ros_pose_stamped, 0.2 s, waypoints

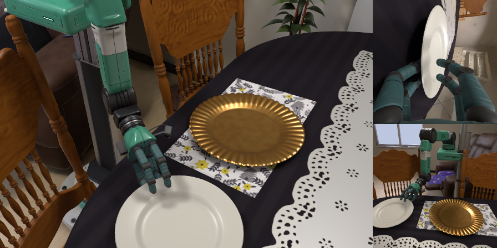R 341 612 50, 45 80 -39, 19 35 92, 20, tips 18 -25 147, 18 11 147, -18 10 147, -18 -26 147. Camera 756 947 670, -65 -41 -63, -54 84 1
pose: {position: {x: 0.3411, y: 0.6118, z: 0.0505}, orientation: {x: 0.207, y: 0.808, z: 0.533, w: 0.139}}
gripper: {position: 0.0200}
thumb: {thumb_x: 0.0184, thumb_y: -0.0251, thumb_z: 0.1470}
index: {index_x: 0.0184, index_y: 0.0109, index_z: 0.1466}
middle: {middle_x: -0.0184, middle_y: 0.0100, middle_z: 0.1469}
ring: {ring_x: -0.0184, ring_y: -0.0256, ring_z: 0.1470}

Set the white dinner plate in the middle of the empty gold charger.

pose: {position: {x: 0.3412, y: 0.6121, z: 0.0573}, orientation: {x: 0.203, y: 0.789, z: 0.561, w: 0.146}}
gripper: {position: 0.0142}
thumb: {thumb_x: 0.0184, thumb_y: -0.0239, thumb_z: 0.1468}
index: {index_x: 0.0184, index_y: 0.0059, index_z: 0.1467}
middle: {middle_x: -0.0184, middle_y: 0.0040, middle_z: 0.1469}
ring: {ring_x: -0.0184, ring_y: -0.0233, ring_z: 0.1463}
